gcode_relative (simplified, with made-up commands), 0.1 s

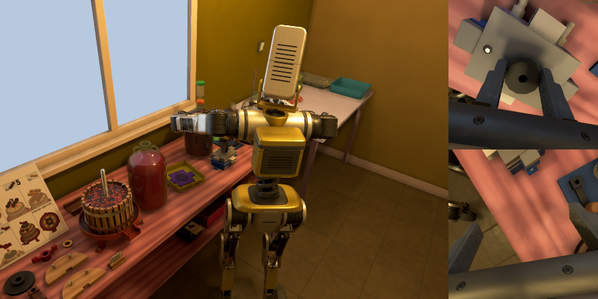R 509 -18 181, -21 39 -90, 88 48 0, 103. L 423 143 100, 3 7 -100, 93 -38 0, 38. Base. Camera -1074 324 999, 85 -10 -52, -8 -99 7

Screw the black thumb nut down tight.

T2 G91 G1 X0.4 Y0.0 Z0.0 A0.0 B0.0 C-12.0 S0.0
